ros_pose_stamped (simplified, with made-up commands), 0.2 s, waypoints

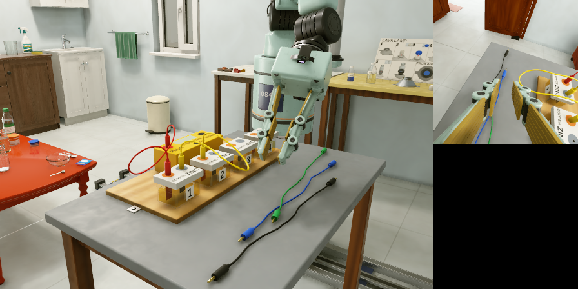R 924 425 134, 72 7 -69, 17 -98 8, 30. Camera 1572 746 388, -77 -55 -32, -59 81 0
pose: {position: {x: 0.9239, y: 0.4250, z: 0.1336}, orientation: {x: 0.914, y: 0.095, z: 0.395, w: 0.003}}
gripper: {position: 0.0297}

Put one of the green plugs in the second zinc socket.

pose: {position: {x: 0.9440, y: 0.4482, z: 0.0986}, orientation: {x: 0.916, y: 0.099, z: 0.388, w: -0.032}}
